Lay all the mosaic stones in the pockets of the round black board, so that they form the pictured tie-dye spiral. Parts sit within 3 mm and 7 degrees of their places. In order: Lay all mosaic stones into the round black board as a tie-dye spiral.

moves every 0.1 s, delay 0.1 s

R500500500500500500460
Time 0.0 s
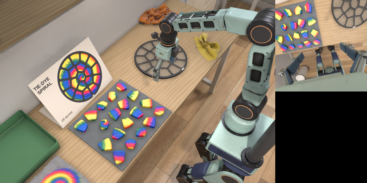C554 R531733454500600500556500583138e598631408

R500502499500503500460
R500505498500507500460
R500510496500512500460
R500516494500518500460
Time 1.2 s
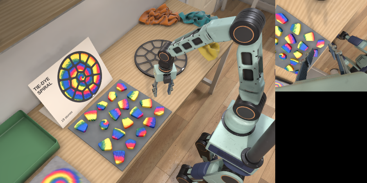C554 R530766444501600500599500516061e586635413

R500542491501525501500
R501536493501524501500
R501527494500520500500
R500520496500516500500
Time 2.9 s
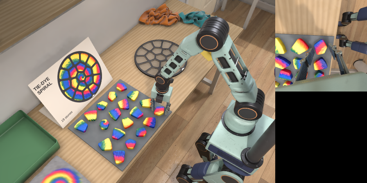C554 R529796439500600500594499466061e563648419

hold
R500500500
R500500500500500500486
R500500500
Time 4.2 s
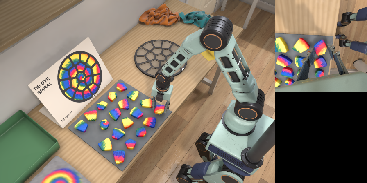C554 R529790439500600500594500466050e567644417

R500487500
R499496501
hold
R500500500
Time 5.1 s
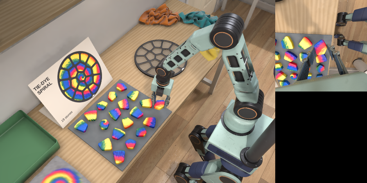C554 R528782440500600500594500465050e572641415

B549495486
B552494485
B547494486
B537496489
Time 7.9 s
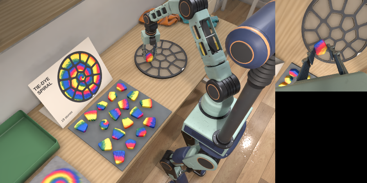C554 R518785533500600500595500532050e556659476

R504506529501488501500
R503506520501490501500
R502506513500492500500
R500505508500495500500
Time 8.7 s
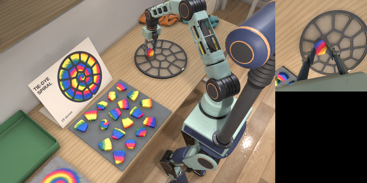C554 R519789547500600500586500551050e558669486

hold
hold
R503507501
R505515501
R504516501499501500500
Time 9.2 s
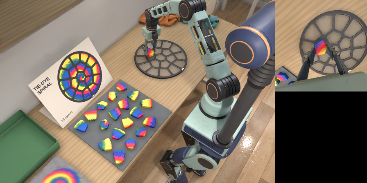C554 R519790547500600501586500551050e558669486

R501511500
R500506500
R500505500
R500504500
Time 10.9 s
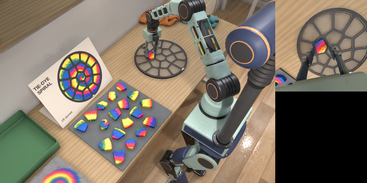C554 R520792547500600500586500551057e558670487

R492489476500488500500
R488492466500485500500
R486494458500484500500
R484496452500483500500
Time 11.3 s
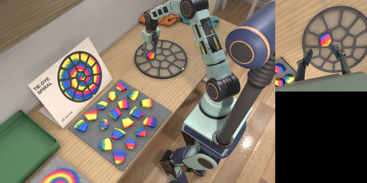C554 R517787537500600500577500564075e558663481

R483498449499483500500
R482500447499483499500
R483500449499484499500
R482500448499484500500
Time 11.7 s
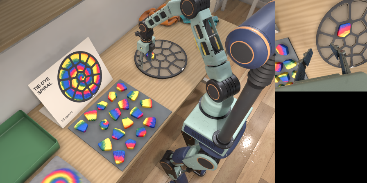C554 R511786518500600500560500580075e556655472

R482500447499483500500
R482499447499483500500e494492483
R483500448500483500500e494493484
R484501451500484500500
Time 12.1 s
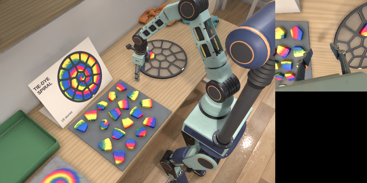C554 R502786492500600500535500594075e553651463

R485503455499484500500
R487505462499484500500
R490506470499485500500
R493507478499488500500
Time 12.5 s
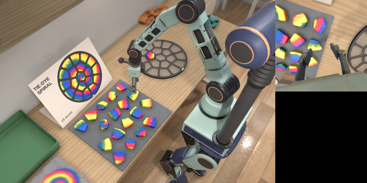C554 R495787473500600501511499599075e549649457

R495507485499491500500
R497506491500494500500
R498504495500497500500
hold
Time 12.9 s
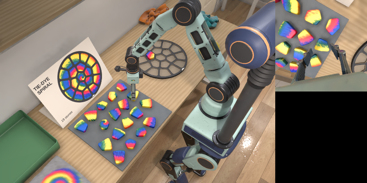C554 R493790466500600500496500600075e545651456

hold
hold
hold
hold
R502507502
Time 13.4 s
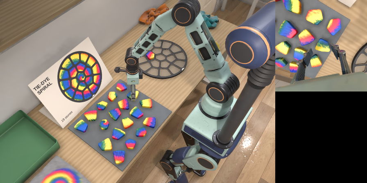C554 R493790465500600500495500600075e545651456

R504514504500501500500
R503515503
R501510501
R500506500
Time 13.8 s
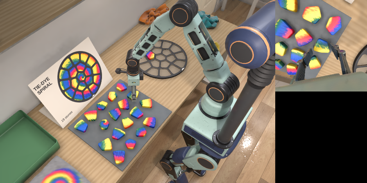C554 R494795466500600500496500600075e543653457

hold
R500501500
R500500500500500500487
hold
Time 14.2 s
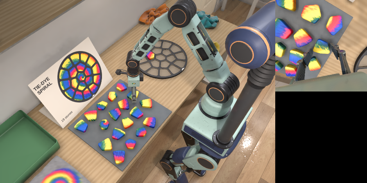C554 R494796466500600500496500600075e542654458

hold
hold
hold
hold
R500493499
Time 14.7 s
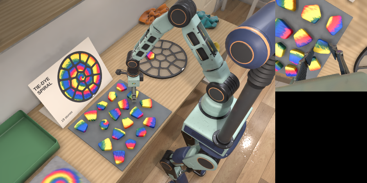C554 R494796466500600500496500600064e542654458

R500486500
R500483502500503500500
R500482504500508500500
R501485510500516500500
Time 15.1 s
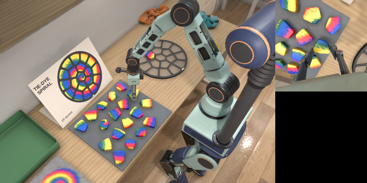C554 R494792466500600500498500600064e545651457

R502488517500523500500
R503493525500529500500
R503496531500532500500
R504498534500533500500
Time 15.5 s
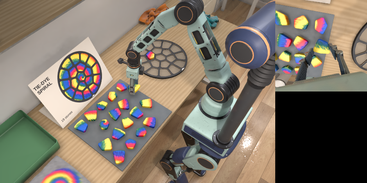C554 R495786473500600500530500595064e548649455

R505499537500533500500
R505500539501533500500
R505500538501532500500
R504500537501532500500
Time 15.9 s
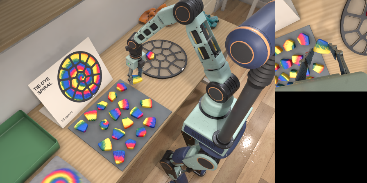C554 R496786487500600500568500573064e547651459

R505500538500533500500
R505500537500532500500
R505500539501533500500
R504500538501533500500
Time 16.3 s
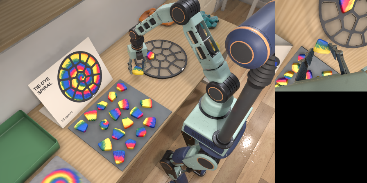C554 R498786503500600499595500532064e545656463

R505500537501532500500
R505499537501532500500
R505500538501533501500e497515514
R504500538501532501500e497516515
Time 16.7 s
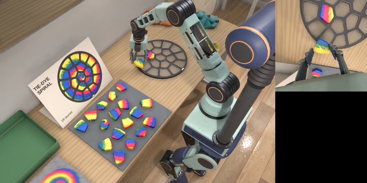C554 R501786522500600500597499476064e542661468

R505500538501533500500e495519515
R505500537501532500500e494520514
R505500537501532500500
R504501536501533501500
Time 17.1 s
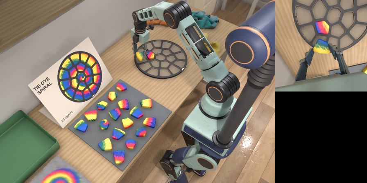C554 R503786538500600500574500433064e540670475

R504503532501532501500
R504504527501531500500
R503505522501529500500
R501506516501524500500
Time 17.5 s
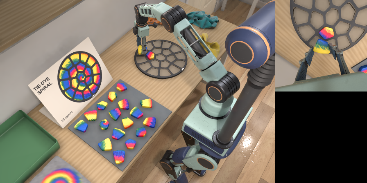C554 R505787552500600500533500406064e539680481

R501506511501518500500
R501505507500511501500
R501503504500506501500
R500501502
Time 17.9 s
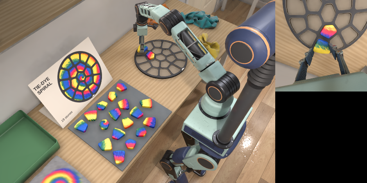C554 R505790558500600500505500400064e538686484

hold
hold
hold
hold
R499505498
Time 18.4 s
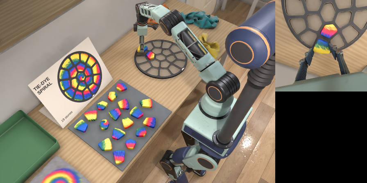C554 R505790558500600500503500400064e538687484

R499511497
R499512498500500499500
R499510500
R500507501
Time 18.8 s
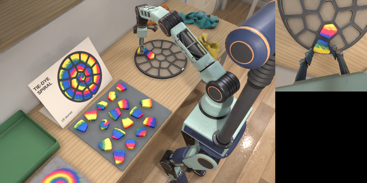C554 R505793557500600500503500400064e537688484

R500505500
R500503500
R500503499
hold
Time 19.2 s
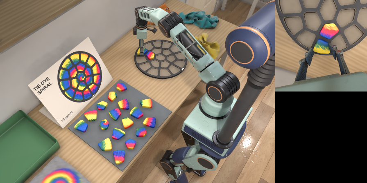C554 R505796558500600500503500400064e537690484

R500501500500500500507
hold
hold
hold
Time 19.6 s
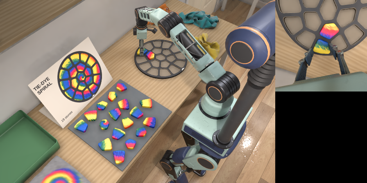C554 R505797558500600500503500400070e537690484

hold
hold
R500493500
R500487499
R500483497
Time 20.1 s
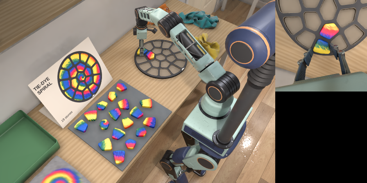C554 R505797557500600500503500400072e537690484

R499484494500499500500
R497486487500497500500
R495489477499496500500
R493491466499495500500
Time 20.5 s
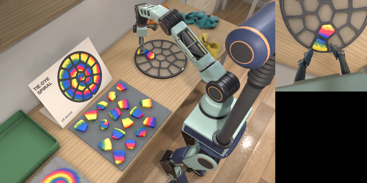C554 R504789554500600500505500400072e537683481

R491492458500494500500
R491495452500494500500
R490498449500494499500
R489500447499494499500
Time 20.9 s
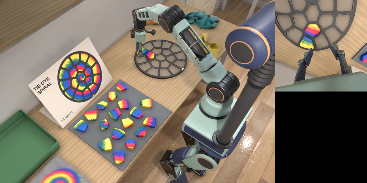C554 R501786537499600500513501401072e535671470

R489500448499494499500
R490500448499494500500
R490499448499494500500
R489499447499494500500
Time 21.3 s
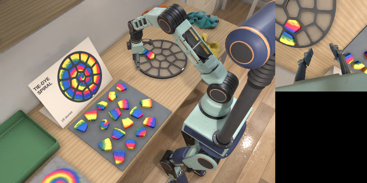C554 R496786514500600500523500403072e533661457

R489500448500494499500
R489500447500494499500
R489500447499494500500
R489500448499494500500
